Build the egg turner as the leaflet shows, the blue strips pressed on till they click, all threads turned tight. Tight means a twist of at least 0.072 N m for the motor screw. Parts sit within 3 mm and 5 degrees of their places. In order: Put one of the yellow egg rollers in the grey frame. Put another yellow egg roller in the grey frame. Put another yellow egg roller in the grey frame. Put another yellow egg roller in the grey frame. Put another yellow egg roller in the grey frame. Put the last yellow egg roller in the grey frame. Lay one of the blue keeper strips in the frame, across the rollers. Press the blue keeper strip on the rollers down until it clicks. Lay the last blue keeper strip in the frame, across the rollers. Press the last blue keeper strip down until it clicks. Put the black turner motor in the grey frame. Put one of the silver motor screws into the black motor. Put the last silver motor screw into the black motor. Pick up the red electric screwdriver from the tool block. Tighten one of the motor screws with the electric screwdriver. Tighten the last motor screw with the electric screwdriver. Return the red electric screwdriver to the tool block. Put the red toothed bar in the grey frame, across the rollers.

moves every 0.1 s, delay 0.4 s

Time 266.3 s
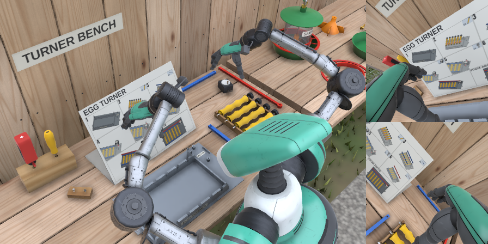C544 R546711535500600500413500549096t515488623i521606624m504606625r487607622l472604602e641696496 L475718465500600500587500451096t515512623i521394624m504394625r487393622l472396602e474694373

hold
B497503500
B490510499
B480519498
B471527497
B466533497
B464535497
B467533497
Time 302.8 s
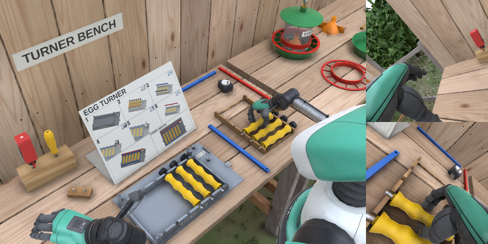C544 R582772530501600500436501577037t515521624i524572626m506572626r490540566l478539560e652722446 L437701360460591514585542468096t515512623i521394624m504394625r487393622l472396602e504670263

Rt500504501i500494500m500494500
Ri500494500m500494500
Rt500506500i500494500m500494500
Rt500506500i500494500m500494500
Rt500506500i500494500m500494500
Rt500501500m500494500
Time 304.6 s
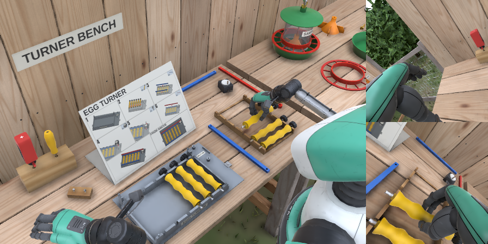C544 R578757525500600500431500572017t515529624i524561625m506562625r490540560l479540555e654719448 L437701360460591514585542468096t515512623i521394624m504394625r487393622l472396602e504669263

R463492461499480501500r499501499l500501498e494494512
R463493461500480501500
R463494461500481501500
R463495461499481501500r500502499
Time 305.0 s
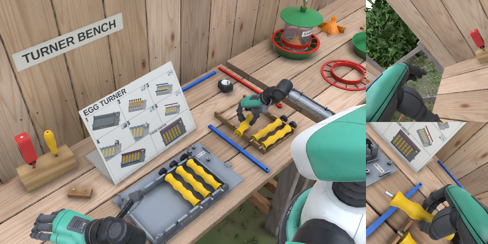C544 R565753510501600500415501553017t515530624i524562626m506562625r490541557l479541553e654719449 L437701360460591514585542468096t515512623i521394624m504394625r487393622l472396602e504669263

R463496461499480500500
R462498461500480500500
R462499461500481501500
R462501460499481501500
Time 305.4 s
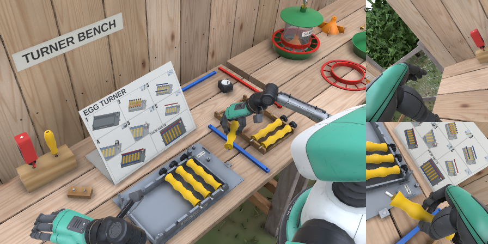C544 R549750493500600501404500526017t515530624i524562626m506562625r490542556l478542551e650716455 L437701360460591514585542468096t515512623i521394624m504394625r487393622l472396602e504670263

R462502460499480501500
R462503461500480501500
R462505460500481501500
R463506460500481501500
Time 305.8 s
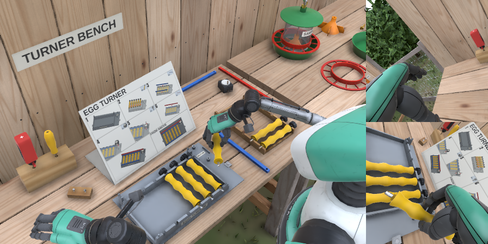C544 R534750476501600501400501497017t515530624i524562626m506562625r490543556l478542551e640716461 L437701360460591514585542468096t515512623i521394624m504394625r487393622l472396602e504670263

R463506461500480501500
R463506461499481500500
R464507461499481500500
R466510462500482501500
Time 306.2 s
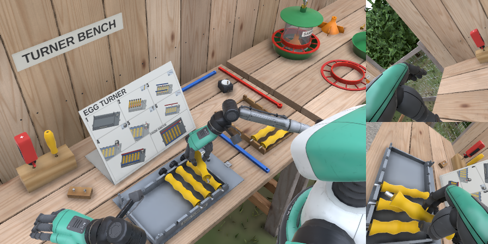C544 R518752459501600501405501468017t515530624i524562626m506562625r490543556l478542551e623721462 L437701360460591514585542468096t515512623i521394624m504394625r487393622l472396602e504670263

R475519471500486501500
R485526482500492501500
R493519492500496501500
R499507498
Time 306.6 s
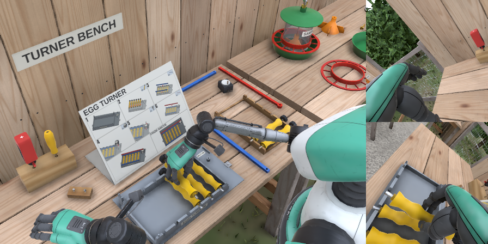C544 R502756442501600500418501442017t515530624i524561626m506562625r490543556l478542551e603724458 L437701360460591514585542468096t515512623i521394624m504394625r487393622l472396602e504670263

hold
R501500501500501500500
hold
R500501500
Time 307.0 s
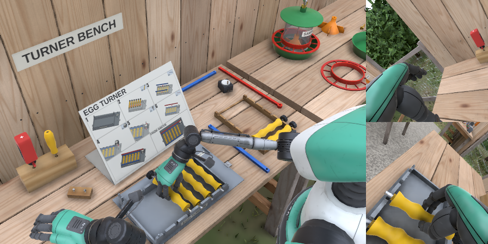C544 R495764435500600500426500433017t515530624i524561626m506562625r490543556l478542551e594726453 L437701360460591514585542468096t515512623i521394624m504394625r487393622l472396602e504670263

R500506499500501500500
R500513499500502500500
R500515499
R500513500t503525491i497486495
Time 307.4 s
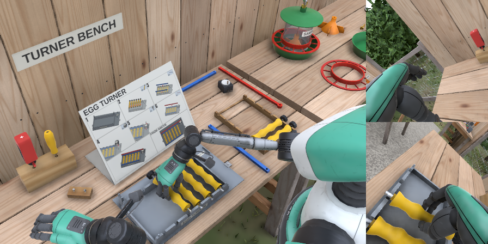C544 R496764435500600500425500434017t515530624i524561626m506562625r490543556l478542551e594726453 L437701360460591514585542468096t515512623i521394624m504394625r487393622l472396602e504670263

R500507500
hold
hold
hold
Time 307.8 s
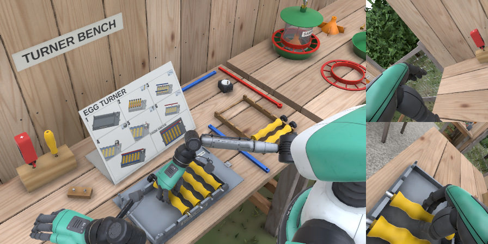C544 R496769435500600500424500435017t515530624i524561626m506562625r490543556l478542551e595728452 L437701360460591514585542468096t515512623i521394624m504394625r487393622l472396602e504670263

hold
Rt502513497i499493498m500494498
Rt501500500i500499500m500499500
Rt500499500i500501500m500501500
R500496500t500499500i500502500m500502500
R501480501t500499500i500502500m500502500
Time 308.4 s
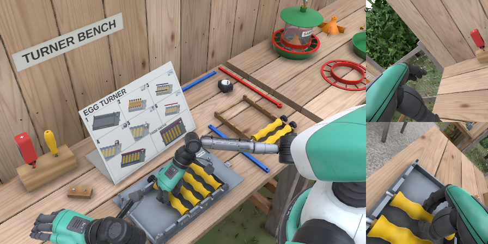C544 R496771435500600500424500435017t515529624i523562626m506562625r490543556l478542551e595728451 L437701360460591514585542468096t515512623i521394624m504394625r487393622l472396602e504670263

R503465503500502500500t500498500i500503500m500503500
R513465512500507500500t500493500i500508500m500508500r500498504l500499503
R525473522500512500500t500495500r500499503
R535482530499516500500r500498507l501498506e539498512
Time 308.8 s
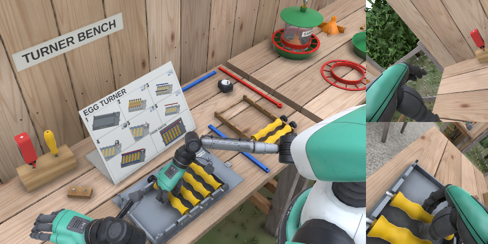C544 R496767435500600500424500435022t514527625i523564626m506564626r490543556l478542551e595727452 L437701360460591514585542468096t515512623i521394624m504394625r487393622l472396602e504670263

R539489534499518500500t501499500i501502500r500499504l500499503e545497510
R540492535500518499500r500500504l500500503e547493509
R540493535500518499500r500500502l500500502
R540493535500519500500r500500502
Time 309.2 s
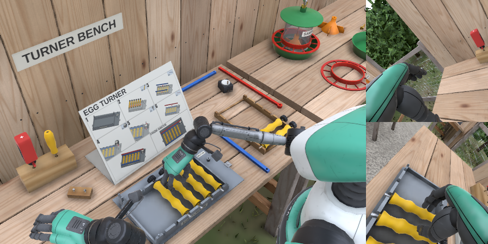C544 R505755444500600500414500448035t514522625i523571626m506572626r490542560l478540554e606725458 L437701360460591515585542468096t515512623i521394624m504394625r487393622l472396602e504670263

R540494535500519499500r500500502
R541494535500519499500r500500502l501500501
R541496535500519500500r500499501e542484495
R541497535500519500500r500499501e538489489
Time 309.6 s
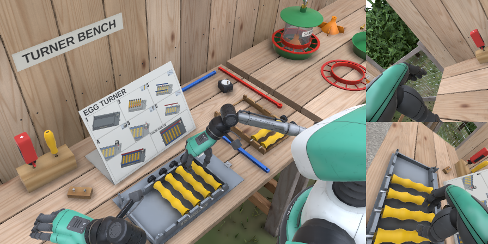C544 R520752457500600500404500471036t515521625i524572626m506572626r490541564l478540558e622723461 L437701360460591515585542468096t515512623i521394624m504394625r487393622l472396602e505669263

R541499536500519499500l500499501e533494485
R541500536500519499500e528499481
R541502535500519499500e524503478
R541503535500519499500e519506477
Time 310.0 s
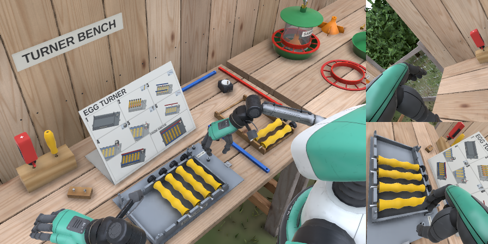C544 R538750472499600500400499499036t515521625i524572626m506572626r490541566l479540559e642715461 L437701360460591515585542468096t515512623i521394624m504394625r487393622l472396602e504669263

R541504536500519499500
R541506536500519499500
R541507535500519499500
R541508535500519499500
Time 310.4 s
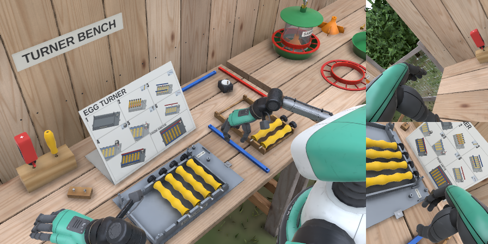C544 R555749487499600500404499527036t515521625i524572626m506572626r490540566l479539560e655714453 L437701360460591515585542468096t515512623i521394624m504394625r487393622l472396602e504670263

R541508535500519499500
R541508534500519499500
R539511532500518499500
R529521525500514499500
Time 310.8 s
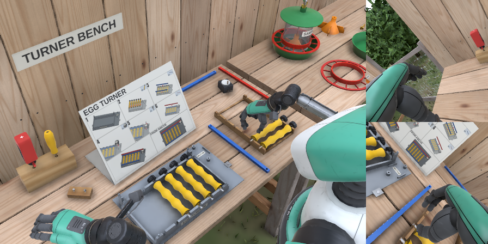C544 R575752505499600500417500556036t515521625i524572626m506572626r490540566l479539560e662717442 L437701360460591514585542468096t515512623i521394624m504394625r487393622l472396602e504670263

R518528516501509500500
R508521507
hold
R500500499500500499500
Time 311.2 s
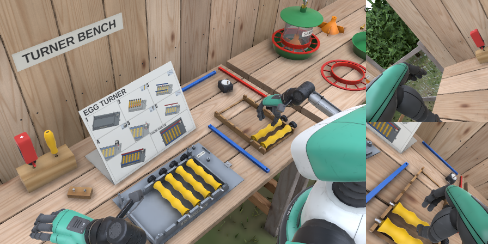C544 R589756517500600499432500574036t515521625i524572626m506572626r490540566l479539560e663719439 L437701360460591514585542468096t515512623i521394624m504394625r487393622l472396602e504670263

hold
R500500500
R499502500
R497509500
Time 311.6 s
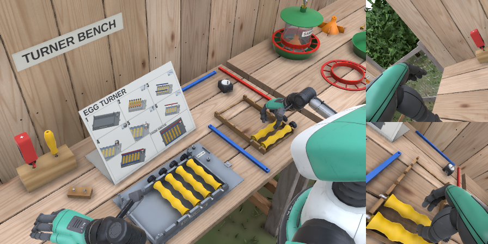C544 R593762520500600500436500577036t515521625i524572626m506572626r490540566l479539560e662721437 L437701360460591514585542468096t515512623i521394624m504394625r487393622l472396602e504670263

R496516500
R495520500
R494519500500499501500
R497512500
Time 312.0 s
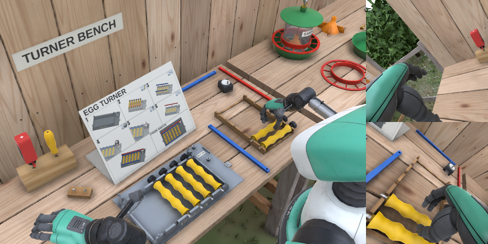C544 R592763520500600500436500577036t515521625i524572626m506572626r490540566l479539560e662721437 L437701360460591514585542468096t515512623i521394624m504394625r487393622l472396602e504670263

R499504500
hold
hold
hold
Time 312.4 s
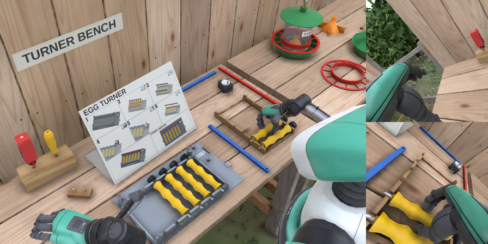C544 R590771520500600499436500577036t515521625i524572626m506572626r490540566l479539560e660723437 L437701360460591514585542468096t515512623i521394624m504394625r487393622l472396602e504670263

hold
Rt500506500i500493500m500494500
hold
Rt500506500i500493500m500494500
Rt500505500i500493500m500494500
Rt500505500i500493500m500494500
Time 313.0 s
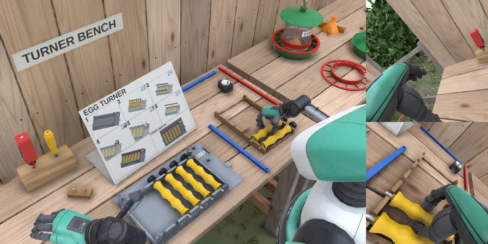C544 R590772520500600500436500577036t515521625i524572626m506572626r490540566l479539560e660723437 L437701360460591514585542468096t515512623i521394624m504394625r487393622l472396602e504670263

Rt500500499i500497499m500494499
Rt500506498i499495498m500497498
Rt501517495i498492497m500494497r500500498l500501498
Rt502526491i498488496m499491495r500500497l501500497
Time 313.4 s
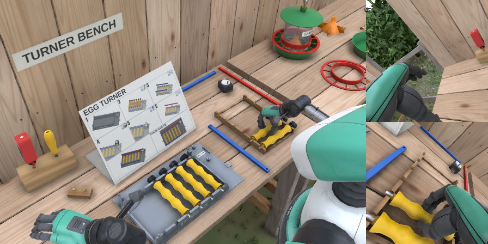C544 R590771520500600500436500577020t515527625i524563626m506563626r490540566l479539560e660723437 L437701360460591514585542468096t515512623i521394624m504394625r487393622l472396602e504670263

Rt503528490i498486495m499489495r500500497l501501497
R500489500r500500497l501501497
R500472500r500500497
R494462495500498500500r500500497l500500498
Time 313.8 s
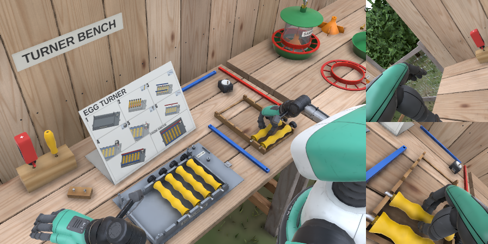C544 R590772520500600500436500577018t515529624i524561626m506561625r490540565l479539558e660723437 L437701360460591514585542468096t515512623i521394624m504394625r487393622l472396602e504670263

R484464486500493500500r500500497l500500498
R474473477500488500500
R465484470500485500500r500501497l500501498e500493509
R460491466500483500500
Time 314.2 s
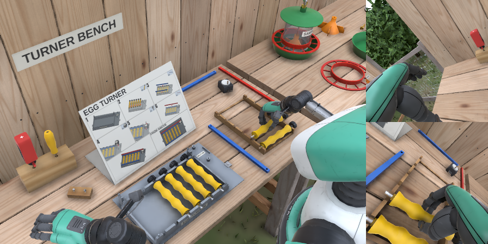C544 R590764520499600500435500576017t515529624i524561625m506561625r490540561l479540555e660722437 L437701360460591514585542468096t515512623i521394624m504394625r487393622l472396602e504670263

R460493465500482500500
R460493465500482500500r499501499l500501499
R460493464499482500500
R459493465499482501500
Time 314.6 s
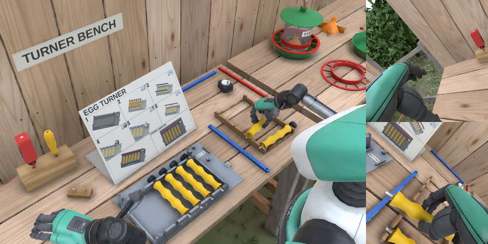C544 R575754507500600500420500560017t515529624i524561625m506561625r490541558l479541552e661718442 L437700360460591514585542469096t515512623i521394624m504394625r487393622l472396602e504669263

R459494465500482501500r500501499l500500499
R459495465500482501500
R459496464499483501500
R459497464499483501500
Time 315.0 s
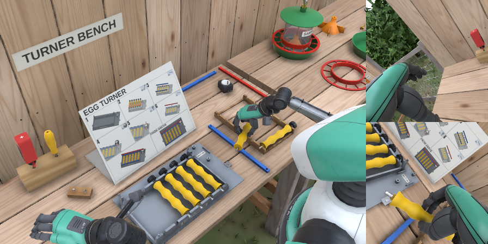C544 R560751493500600500408500540017t515529624i524561625m506561625r490542557l478542552e658717447 L437701360460591514585542468096t515512623i521394624m504394625r487393622l472396602e504669263

R459498464500482501500
R459500464500482501500
R459501464500482501500
R458502464500482501500
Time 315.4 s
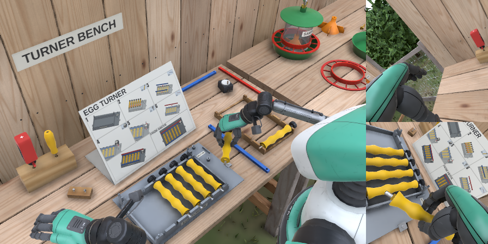C544 R541750476500600500401500511017t515529624i524561625m506561625r490542556l478542551e646715459 L437701360460591514585542468096t515512623i521394624m504394625r487393622l472396602e504669263

R458503464499482500500
R458504464499482500500
R459505464500482501500
R460506464500482501500
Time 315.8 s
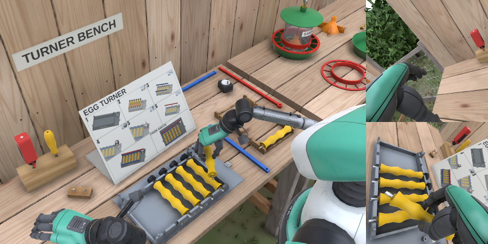C544 R526750462500600500401500488017t515529624i524561625m506561625r490542556l478542551e634718462 L437701360460591514585542468096t515512623i521394624m504394625r487393622l472396602e504669263

R460506464500482501500
R460506464500483501500
R461507464500483501500
R467514469500485501500
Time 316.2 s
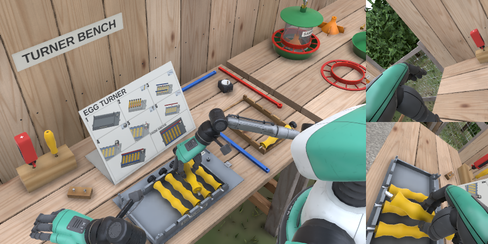C544 R506753445501600500409501458017t515529624i524561625m506561625r490542556l478542551e607724459 L437701360460591514585542468096t515512623i521394624m504394625r487393622l472396602e504669263

R477524479500490501500
R487524489500495501500
R496513496
hold
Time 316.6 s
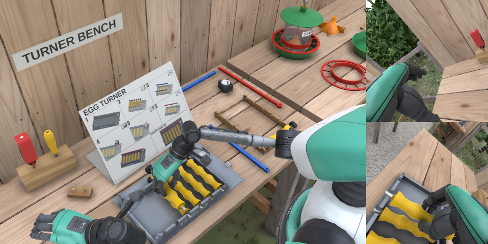C544 R491756431501600500421500439017t515529624i524561625m506561625r490542556l478542551e592724454 L437701360460591514585542468096t515512623i521394624m504394625r487393622l472396602e504669263

R501500500500500500500
hold
hold
R500506499500501500500
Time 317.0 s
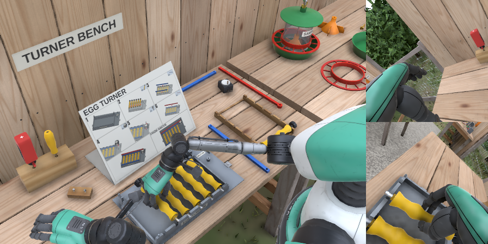C544 R486764427500600500425500433017t515529624i524561625m506561625r490542556l478542551e585725449 L437701360460591514585542468096t515512623i521394624m504394625r487393622l472396602e504669263

R500513498500502501500
R500515499
R500512499
R500507499
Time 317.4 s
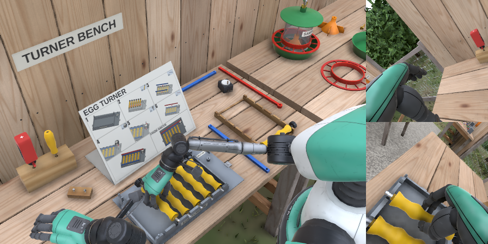C544 R486764427500600500425500433017t515529624i524561625m506561625r490542556l478542551e584725449 L437701360460591514585542468096t515512623i521394624m504394625r487393622l472396602e504669263

hold
hold
hold
Rt501513497i499493498m500494498
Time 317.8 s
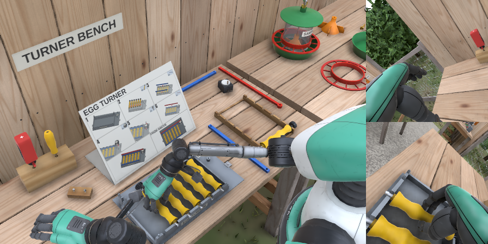C544 R486770426499600500424500435017t515529624i524561625m506561625r490542556l478542551e585727447 L437701360460591514585542468096t515512623i521394624m504394625r487393622l472396602e504669263

Rt501500500i500499500m500499500
Rt500499500i500501500m500501500
R500496500t500499500i500502500m500502500
R501480501t500499500i500503500m500502500
R504464503500501500500t500498500i500503500m500503500
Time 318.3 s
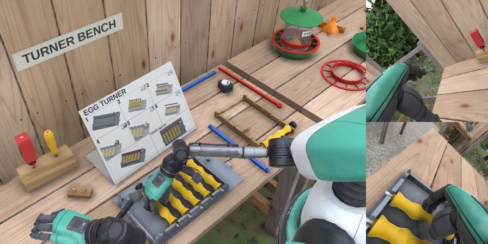C544 R486770426499600500424500435019t515528624i524562626m506562626r490542556l478542551e585727447 L437701360460591514585542468096t515512623i521394624m504394625r487393622l472396602e504669263

R515465511500506500500t500493500i500509500m500509500r500500503l500499503
R528474521500511500500t500495500r500499504
R538483527500515499500i499505500r500497504l501498506
R542489531499517499500r500499505l501499503
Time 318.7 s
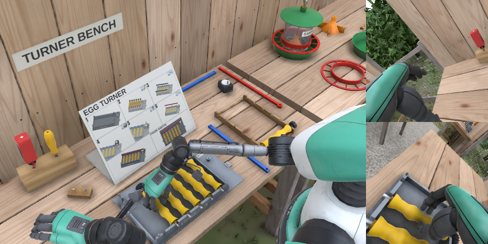C544 R486765427499600500424499435023t515526625i524564626m506564626r490542556l478542551e585726448 L437701360460591514585542468096t515512623i521394624m504394625r487393622l472396602e504669263

R543493532499517500500l500501503
R543494532500517500500r500501503l500500502e551497511
R543494532500517499500r500500502e550493508
R544494532500518499500r500500502
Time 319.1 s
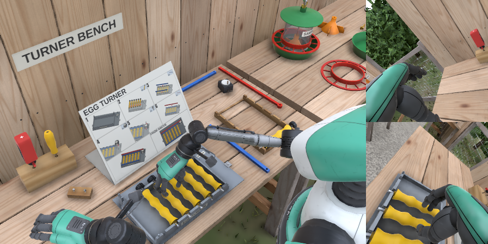C544 R501754438499600500412500452036t515521624i524572626m506572626r490540561l478540556e602725457 L437701360460591514585542468096t515512623i521394624m504394625r487393622l472396602e504669263

R544494533500518499500l501500501
R545496533500517499500r500500501
R544497533500517500500l500500501e549477499
R544498532500517500500l500499501e546481491
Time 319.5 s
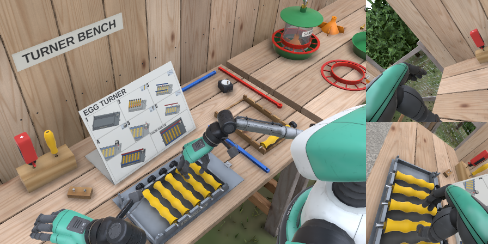C544 R517751450499600500404499473037t515521624i523572626m506572626r490541564l478540558e619724460 L437701360460591514585542468096t515512623i521394624m504394625r487393622l472396602e504670263

R544499532499517499500e541488484
R543500532500518499500e536497476
R544502533500518499500e531504470
R545502533500518499500e526507467
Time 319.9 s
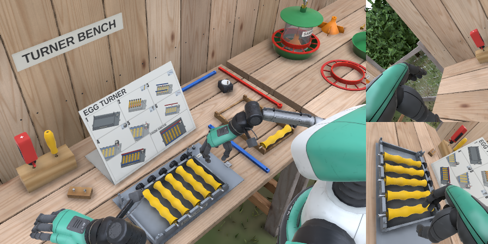C544 R539749465499600500400499502037t515521625i523572626m506572626r490541566l478539559e647712460 L437701360460591514585542468096t515512623i521394624m504394625r487393622l472396602e504670263

R546504533500518499500
R546506533500518499500
R545507533500518499500
R545507532500518499500
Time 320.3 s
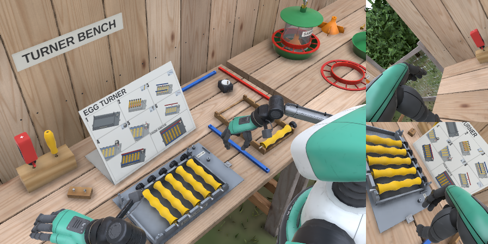C544 R555749477499600500403499524037t515521625i523572626m506572626r490540566l479539560e658712452 L437701360460591515585542468096t515512623i521394624m504394625r487393622l472396602e504670263

R545507532500518499500
R545508532500517499500
R544508531500517499500
R541510530500517499500
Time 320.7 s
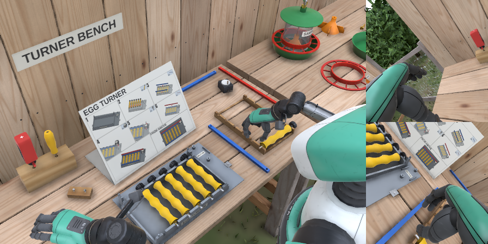C544 R574751491499600500413499549037t515521625i523572626m506572626r490540566l479539560e666715438 L437701360460591514585542468096t515512623i521394624m504394625r487393622l472396602e504670263

R532520523500513499500
R520528514500508499500
R509520506
hold
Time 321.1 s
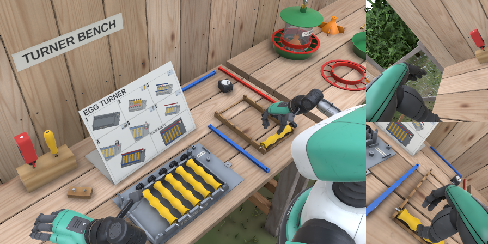C544 R593754505499600500428499570037t515521625i523572626m506572626r490540566l479539560e669717429 L437701360460591514585542468096t515512623i521394624m504394625r487393622l472396602e504670263

hold
R500500499
R500502500
R497509500
